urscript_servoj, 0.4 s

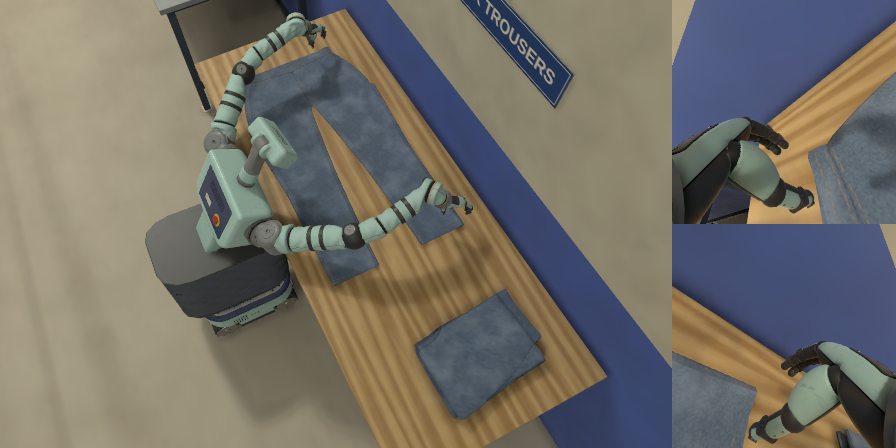R joints 136 68 -90 44 105 -81 51, 809 -428 103, 7 -7 -100, 93 -37 9, 70, tips 13 -2 104, 18 80 105, 3 81 105. L joints -41 136 76 40 115 -72 34, 726 562 83, 6 9 -99, -91 -40 -9, 57, tips 13 -6 105, 18 -74 106, 4 -76 105. Torso joints 7. Base. Camera 102 -1025 1710, 17 41 -90, 90 -43 -3
servoj([2.3652, 1.1894, -1.5639, 0.7665, 1.8362, -1.4093, 0.8890]) # right
rq_move(33) # right
set_thumb([0.013, -0.002, 0.104]) # right
set_index([0.018, 0.080, 0.105]) # right
set_middle([0.003, 0.081, 0.105]) # right
servoj([-0.7121, 2.3718, 1.3244, 0.7057, 2.0130, -1.2629, 0.5983]) # left
rq_move(76) # left
set_thumb([0.013, -0.006, 0.105]) # left
set_index([0.018, -0.074, 0.106]) # left
set_middle([0.004, -0.076, 0.105]) # left
set_torso([0.007])
set_base([0.000, 0.000, 0.0000])

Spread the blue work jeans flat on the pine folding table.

servoj([2.3321, 1.1296, -1.5324, 0.6574, 1.8544, -1.3997, 0.6907]) # right
rq_move(81) # right
set_thumb([0.013, 0.006, 0.105]) # right
set_index([0.018, 0.076, 0.106]) # right
set_middle([0.003, 0.076, 0.105]) # right
servoj([-0.7529, 2.4433, 1.3314, 0.6089, 2.0226, -1.2463, 0.4160]) # left
rq_move(65) # left
set_thumb([0.013, -0.003, 0.105]) # left
set_index([0.018, -0.076, 0.106]) # left
